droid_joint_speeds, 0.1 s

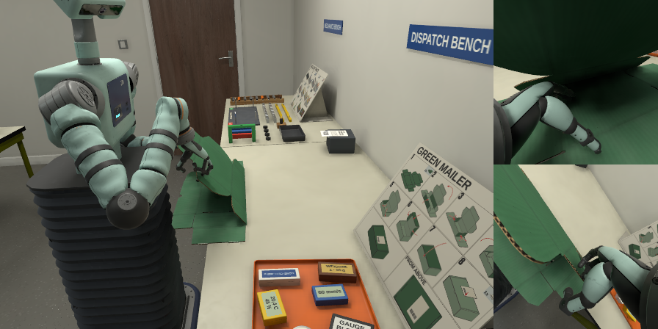R joints 32 41 -29 142 116 -158 127, 306 -162 158, -32 -5 -94, 93 16 -33, 29, tips 13 11 90, 13 68 92, 5 36 63. L joints -13 14 -19 124 45 -62 47, 332 88 19, 1 -65 -76, -100 -1 -1, 81, tips 13 11 103, 18 -89 104, 3 -91 105. Torso joints 299. Base. Camera 459 -1060 585, 1 91 -41, 100 -3 -5

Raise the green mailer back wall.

[0.50, 0.12, 0.07, -0.56, -0.58, 0.82, -0.95, 0.65, 0.000, 0.000, 0.000, 0.000, 0.000, 0.000, 0.000, 0.000, 0.000, -0.01, 0.00, 0.00, 0.00, 0.00, 0.00, 0.00, 0.09, 0.000, 0.000, 0.000, 0.000, 0.000, 0.000, 0.000, 0.000, 0.000, 0.000, 0.000, 0.000, 0.00]
